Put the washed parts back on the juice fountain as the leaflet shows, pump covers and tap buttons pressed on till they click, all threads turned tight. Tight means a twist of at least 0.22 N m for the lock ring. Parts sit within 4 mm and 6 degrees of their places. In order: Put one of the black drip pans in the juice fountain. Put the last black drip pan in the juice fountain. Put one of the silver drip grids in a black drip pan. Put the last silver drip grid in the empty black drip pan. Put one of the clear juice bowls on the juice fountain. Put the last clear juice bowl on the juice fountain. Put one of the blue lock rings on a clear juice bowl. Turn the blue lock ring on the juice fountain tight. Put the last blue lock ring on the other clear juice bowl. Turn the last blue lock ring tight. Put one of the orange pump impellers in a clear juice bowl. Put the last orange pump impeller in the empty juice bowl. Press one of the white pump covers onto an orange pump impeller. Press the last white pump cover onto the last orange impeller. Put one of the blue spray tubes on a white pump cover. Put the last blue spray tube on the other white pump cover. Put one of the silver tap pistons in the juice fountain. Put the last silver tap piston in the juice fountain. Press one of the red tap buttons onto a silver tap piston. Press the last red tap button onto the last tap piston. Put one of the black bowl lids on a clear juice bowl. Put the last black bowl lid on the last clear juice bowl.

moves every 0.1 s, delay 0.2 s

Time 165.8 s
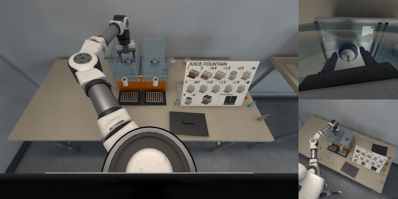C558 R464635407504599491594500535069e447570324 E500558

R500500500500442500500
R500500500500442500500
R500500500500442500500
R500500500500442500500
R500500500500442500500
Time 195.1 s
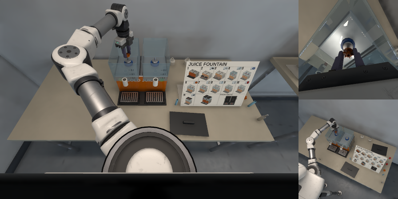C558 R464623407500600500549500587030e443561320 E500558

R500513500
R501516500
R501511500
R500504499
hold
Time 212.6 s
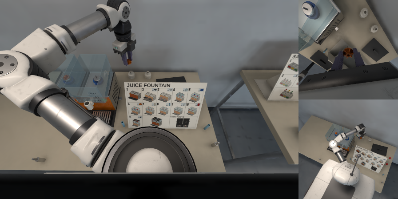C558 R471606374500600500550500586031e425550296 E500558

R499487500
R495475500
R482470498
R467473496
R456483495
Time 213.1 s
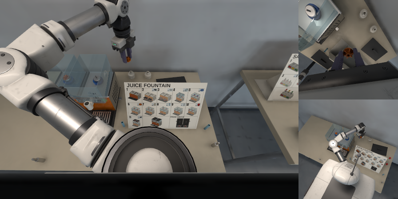C558 R470600374500600500550500586031e426547295 E500558

R452495494
R450501494
R450504494
R453512495
R456522495499500500500
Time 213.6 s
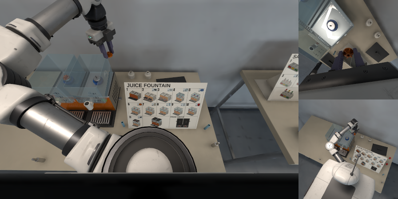C558 R447593371500600500550500586031e420546285 E500558

R463532496
R471537497
R481537497
R488533499
R494528499
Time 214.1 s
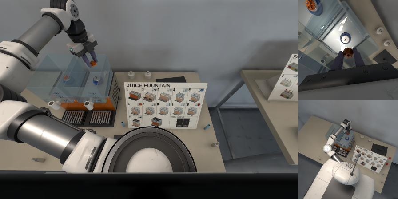C558 R425606368500600499550500586031e416555279 E500558

R498523499
R499513500
R500504500
hold
hold
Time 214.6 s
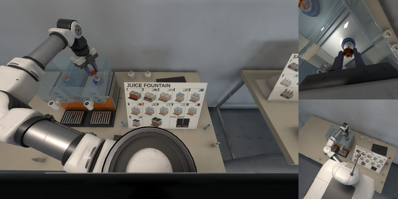C558 R422620368500600499550500586031e414561278 E500558

hold
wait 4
R500507500
R500513500
R501514500
R500511500
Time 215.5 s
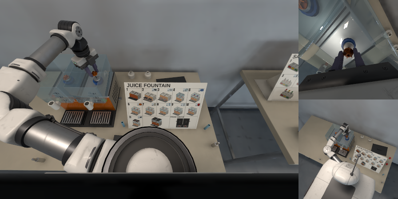C558 R422622367500600499550501586031e414562278 E500558

R500513500
R500516499
R500510499
hold
R500501499
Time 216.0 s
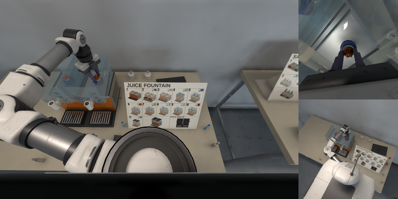C558 R422629367500600500550500586031e414566278 E500558

hold
hold
hold
R500500499499500500514
hold
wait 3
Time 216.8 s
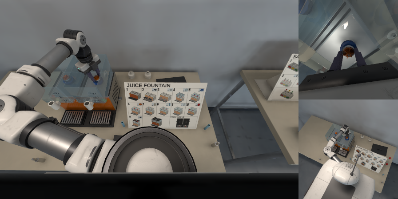C558 R422630367500600499550501586043e414566278 E500558

hold
R500485501
R500469501501500500495
R501456500
R501449499
R501446501
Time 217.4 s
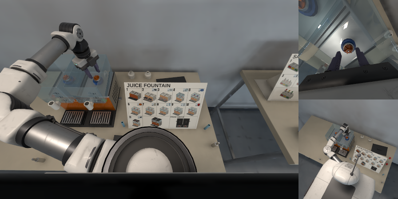C558 R422621367500600500550500586045e414563278 E500558

R504447503
R516455511499501500500
R529466520499502500500
R538483527500503500500
R543498529500504500500
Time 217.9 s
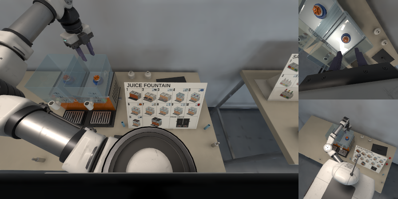C558 R427594371500600500551500586040e418549281 E500558

R543511529500504500500
R542519529500504500500
R539527527501504500500
R536533525501504500500
R535535524500504500500
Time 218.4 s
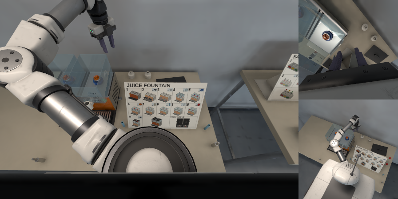C558 R449597387500600499557501582040e427549299 E500558

R535536524500504500500
R535536524501504500500
R534535524501504500500
R535535524501504500500
R535536524501504500500
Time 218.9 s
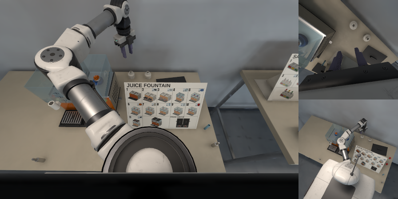C558 R469616400500600499563501577040e437558314 E500558

R534536523500504500500
R533536523500504500500
R530539521501503500500
R525542517501503500500
R518543512
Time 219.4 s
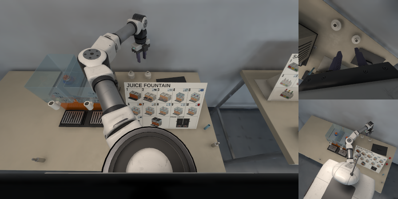C558 R487636413500600499569501572040e454570328 E500558

R512542508501501500500
R506536504
R502528502
R500516501
hold
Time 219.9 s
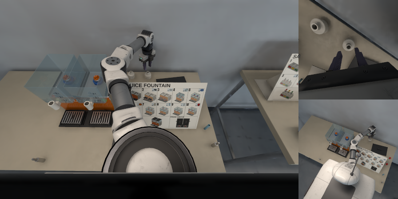C558 R495658417500600500571500571040e466582333 E500558

hold
hold
R501512499
R502523498
R502527498
R501522499
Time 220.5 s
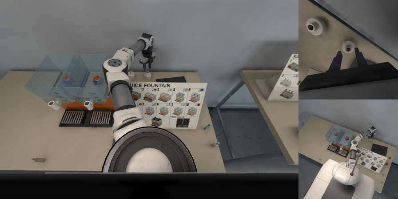C558 R495663418500600500571500571040e467585334 E500558

R500513500
hold
hold
R500500500500500500460
hold
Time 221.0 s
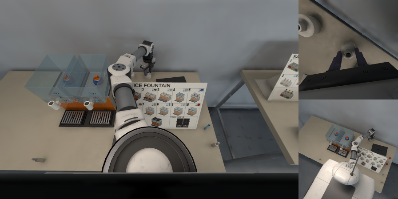C558 R495672417500600500571500571040e469590334 E500558

hold
hold
hold
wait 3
R500489500
R500478500
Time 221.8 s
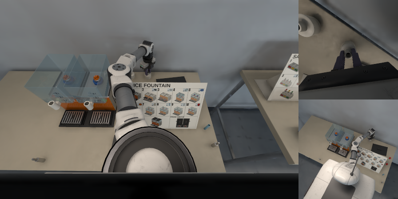C558 R495672417500600500571500571022e469590334 E500558

R500469500
R500467500
R500471500
R500479500
R500489500
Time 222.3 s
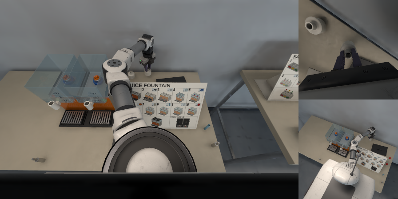C558 R495660417499600501571500571022e466583333 E500558

hold
hold
hold
hold
R500486500
R500470500
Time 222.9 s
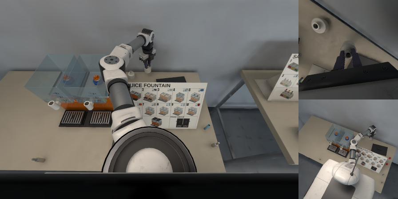C558 R495654417500600500571500571022e465580333 E500558

R500456500
R499450500
R498447499
R496447497
R490448493
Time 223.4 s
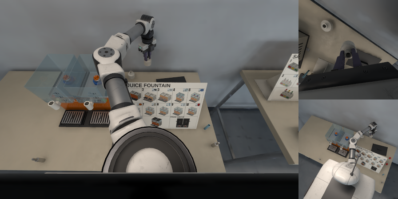C558 R495634417500600501571500571022e463572333 E500558

R483451488
R474457483
R469463479
R464470476
R461475473
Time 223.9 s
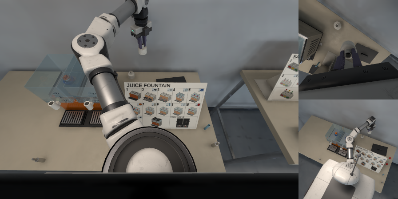C558 R486608411500600501571500571022e456557328 E500558

R459478472499500500500
R459478472
R459479472
R459479472
R458480472
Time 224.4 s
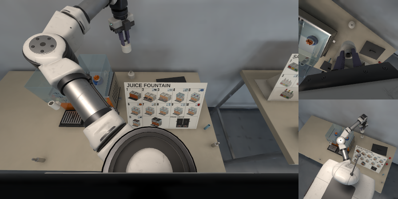C558 R464594396500600501571500571022e439550313 E500558

R458483472
R457486471
R456490470
R456497470
R458504472
